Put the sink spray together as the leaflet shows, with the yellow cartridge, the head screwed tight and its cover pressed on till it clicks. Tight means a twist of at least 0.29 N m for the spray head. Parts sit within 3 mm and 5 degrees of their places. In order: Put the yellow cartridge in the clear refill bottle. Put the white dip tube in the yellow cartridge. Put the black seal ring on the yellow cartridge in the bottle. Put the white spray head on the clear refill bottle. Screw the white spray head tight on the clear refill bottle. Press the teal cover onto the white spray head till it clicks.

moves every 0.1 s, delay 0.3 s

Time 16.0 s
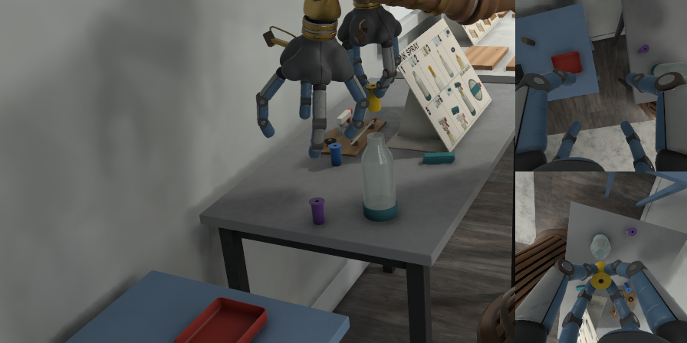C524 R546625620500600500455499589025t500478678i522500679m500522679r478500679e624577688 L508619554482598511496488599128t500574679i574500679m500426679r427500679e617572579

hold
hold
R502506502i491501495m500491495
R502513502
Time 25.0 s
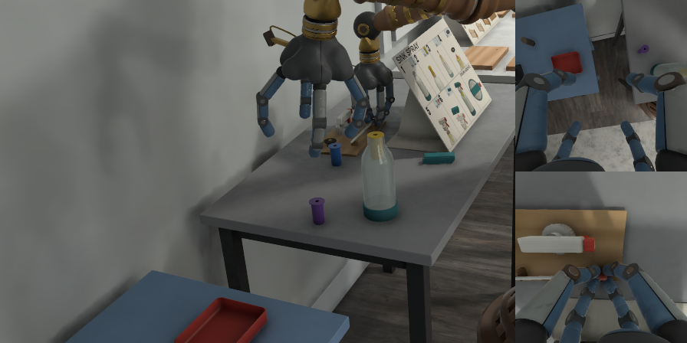C524 R562695756500600500595500530015t500485680i518500680m500519680r484500681e649585713 L508619554482598511496488599128t500574679i574500679m500426679r427500679e617572579

R500488499t500507496i490500494m500489494r510499494
R500479499500500501500t500505497i492501496m501492496r508499496
R498470496501498502500
R494462492503495504500t500506497i491501496m501491496r509499496
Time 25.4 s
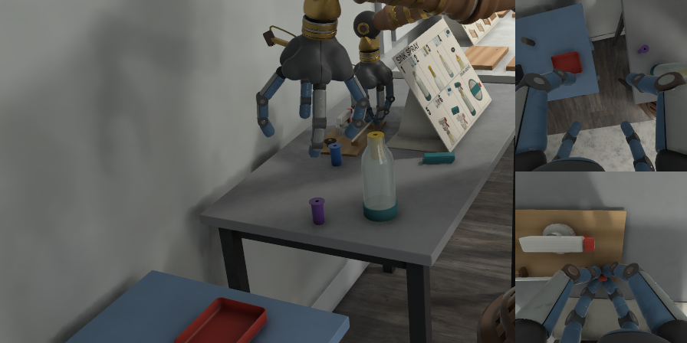C524 R562694756500600500595500530013t500486679i517500679m500518679r485501679e649585713 L508619554482598511496488599128t500574679i574500679m500426679r427500679e617572579

R490457488504492507500i490501495m501490495r510499495
R487455484505489509500t500508496i489501494m501488494r512499494
R485453481506488510500i488501493r512499493
R485453480507487510500
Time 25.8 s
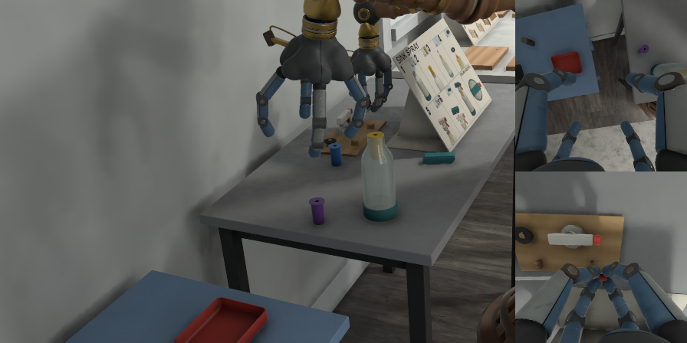C524 R560681754496600503594503533013t500485679i517500679m500518679r485500679e656585711 L508619554482598511496488599128t500574679i574500679m500426679r427500679e617572579

R485456479507487511500
R486461479507487511500m501488493
R487468478507487511500
R488474478507487511500
